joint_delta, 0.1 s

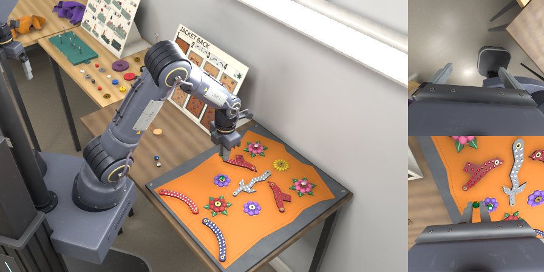R joints 33 17 -9 108 -18 43 9, 330 -471 83, 0 0 -100, -64 -77 0, 16. L joints -22 -4 -24 110 -22 75 5, 340 300 259, 0 0 -100, 0 -100 0, 110. Torso joints 501. Base. Camera -645 -695 1086, 71 21 -68, 29 -96 0

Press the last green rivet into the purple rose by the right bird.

R568485491495527499404484 B500500500
